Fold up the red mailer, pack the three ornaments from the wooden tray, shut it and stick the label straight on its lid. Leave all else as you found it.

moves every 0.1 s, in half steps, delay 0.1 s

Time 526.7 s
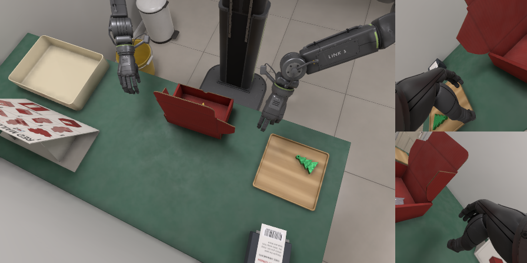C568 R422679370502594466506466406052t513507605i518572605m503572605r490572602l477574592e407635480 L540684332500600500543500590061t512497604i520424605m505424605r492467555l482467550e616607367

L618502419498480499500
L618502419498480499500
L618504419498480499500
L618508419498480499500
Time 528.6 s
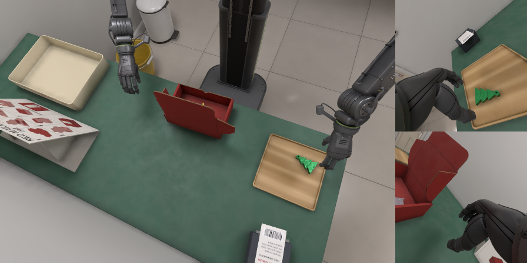C568 R422679370502594466506466406052t513507605i518572605m503572605r490572602l477574592e407635480 L582689302500600499520501598061t512497604i520424605m505424605r492467555l482467550e623600373

hold
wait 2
L496504501500484500500t500505500i500495500m500496500
L494508500500470500500t500510500i500490500m500490500
L489512501500458500500t500512499i500488500m500488500
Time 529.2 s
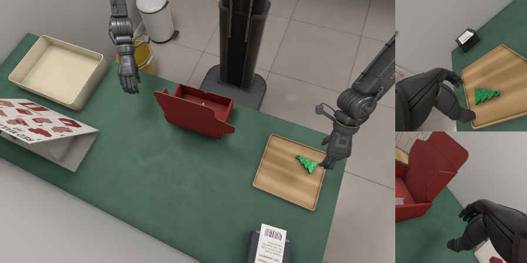C568 R422679370502594466506466406052t513507605i518572605m503572605r490572602l477574592e407635480 L582689302500600500518500598063t512498604i520423605m505423605r492467555l482467550e623601373

L487514501500454500500m500491500
L487516501500452500500i500496499e477520477
L487516501500452500500i500499500
L488514499499450498500
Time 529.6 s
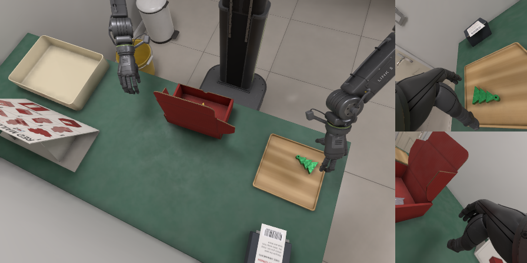C568 R422679370502594466506466406052t513507605i518572605m503572605r490572602l477574592e407635480 L580692302500600500494500600081t512510603i520411604m505411605r492467555l482467550e620604371

L487514501499450498500
L487514501501450498500
L487516501500452500500
L487516501500452500500
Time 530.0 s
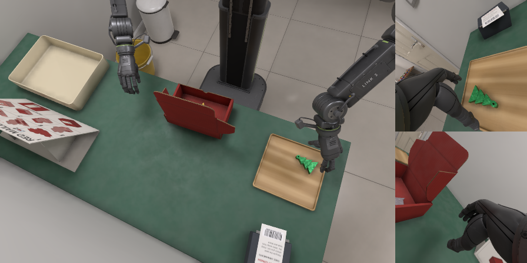C568 R422679370502594466506466406052t513507605i518572605m503572605r490572602l477574592e407635480 L578694301500600500468500595081t512510603i520411604m505411605r492467555l482467550e616607367

L487516501500452500500
L487516501500452500500
L487516501501452498500
L489520501501454498500
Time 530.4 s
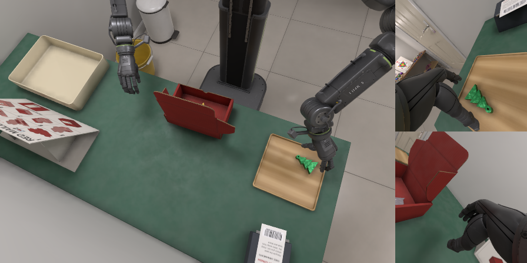C568 R422679370502594466506466406052t513507605i518572605m503572605r490572602l477574592e407635480 L577697301500600500444500583081t512510603i520411604m505411605r492467555l482467550e611612364

L489524501501458498500
L494538500498472499500
L496550501498484499500e464528488
L499554502
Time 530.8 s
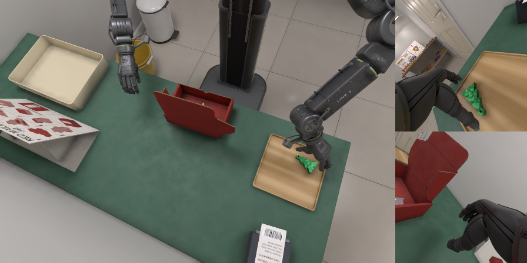C568 R422679370502594466506466406052t513507605i518572605m503572605r490572602l477574592e407635480 L575701301500600500427500568081t512510603i520411604m505411605r492467555l482467550e605617361

L499548502
L501532502
L501516502
hold
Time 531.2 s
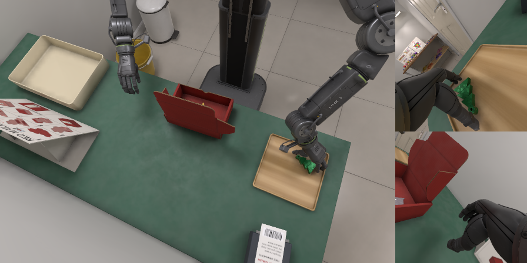C568 R422679370502594466506466406052t513507605i518572605m503572605r490572602l477574592e407635480 L575709301500600500425500566081t512510603i520411604m505411605r492467555l482467550e600621360

hold
hold
Lt500498501i500503501m500503500
Lt500496501i500505501m500505500
Lm500505500
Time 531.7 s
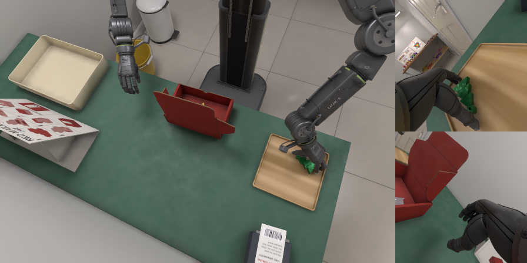C568 R422679370502594466506466406052t513507605i518572605m503572605r490572602l477574592e407635480 L575710301500600500425500566081t512509604i520412605m505412605r492467555l482467550e600621360

Lt500495501i500505500m500505500
Li500505500m500505500
Li500505500m500505500
Li500505500m500505500
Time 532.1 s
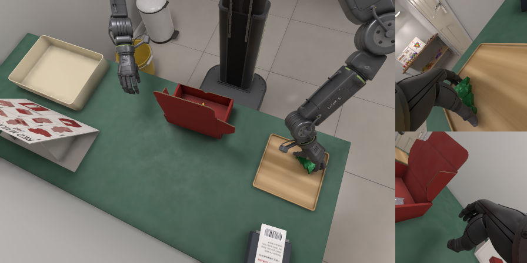C568 R422679370502594466506466406052t513507605i518572605m503572605r490572602l477574592e407635480 L575710301500600500425500566073t512505605i520420605m505419605r492467555l482467550e600621360

Lt501504499i500499500m500505500
Li500499500m500505500
Lt500498500i500502500m500501500
Lt500490502i500507500m500503500r500500499l500500499
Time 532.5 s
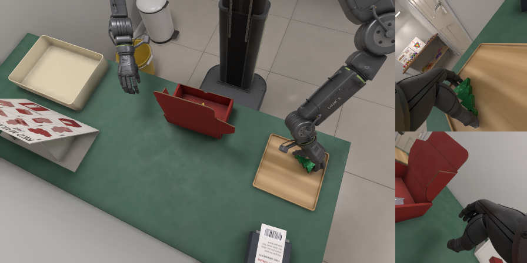C568 R422679370502594466506466406052t513507605i518572605m503572605r490572602l477574592e407635480 L575710301500600500425500566074t513508604i520420605m505424605r492467555l482467550e600621360

Lt500483503i499510501m500506500r500500497l500500498
Lt500484502i499508500m500508499l501500498
Li499509500m500509499l501500498
Lr500500498l501499498
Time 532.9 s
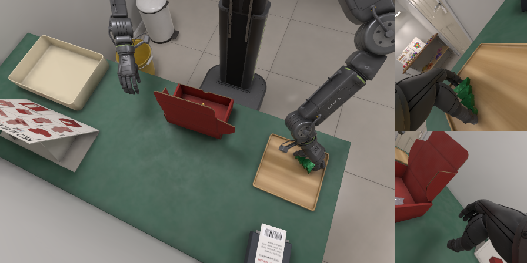C568 R422679370502594466506466406052t513507605i518572605m503572605r490572602l477574592e407635480 L575710301500600500425500566067t513503605i520424605m505424605r492467553l482467548e600621360

Lt500486501r500500498
Lr500500498l500500498
hold
Lr500500498l500500498
L499496502
L499482502
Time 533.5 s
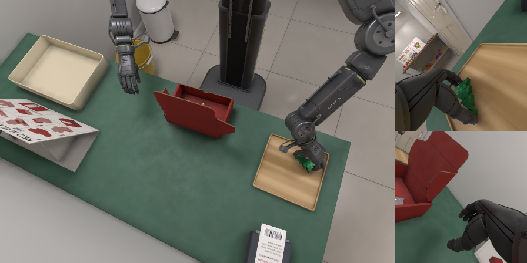C568 R422679370502594466506466406052t513507605i518572605m503572605r490572602l477574592e407635480 L575710301500600500425500566066t513503605i520425605m505425605r492467550l482467545e600621360

L501464502r499499499l500499499
L500438506
L495420511500502500500
L478414525500512500500r500499499l500499499
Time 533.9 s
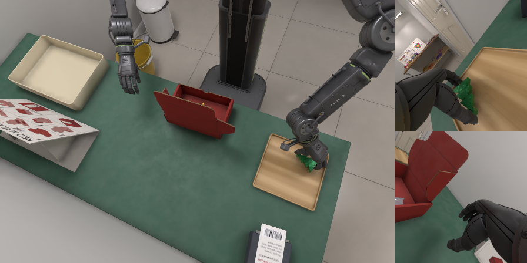C568 R422679370502594466506466406052t513507605i518572605m503572605r490572602l477574592e407635480 L575704301500600500425500566066t513503605i520425605m505425605r491466548l482466544e602619361

L458416538500522500500
L440422552502534501500
L427428561502542501500
L419446569502548501500e513478504
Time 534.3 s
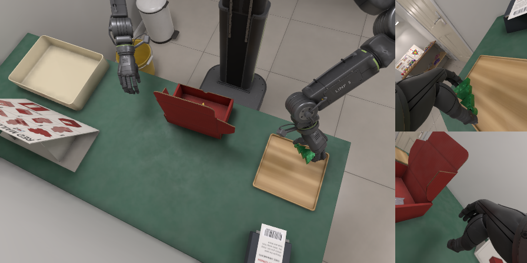C568 R422679370502594466506466406052t513507605i518572605m503572605r490572602l477574592e407635480 L568691307500600500433501575066t513503605i520425605m505425605r492465548l482465543e608613362

L413462573500550500500i500507500r500499499e504488499
L413480575500550500500e497498497
L410488577502550501500e491508495
L410492577502550501500e484512491
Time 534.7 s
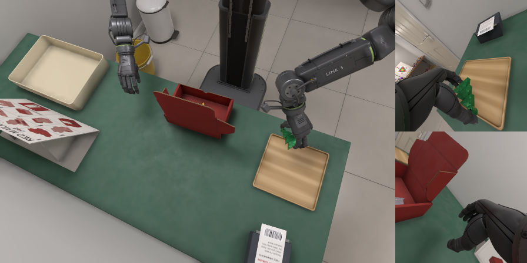C568 R422679370502594466506466406052t513507605i518572605m503572605r490572602l477574592e407635480 L555685318501600499455501589066t513503605i520425605m505425605r492464547l482465543e610611363

L410496579502550501500e479510486
L410496579500550500500e474508480
L411496579500550500500e467506476
L412494577501550502500e462502473
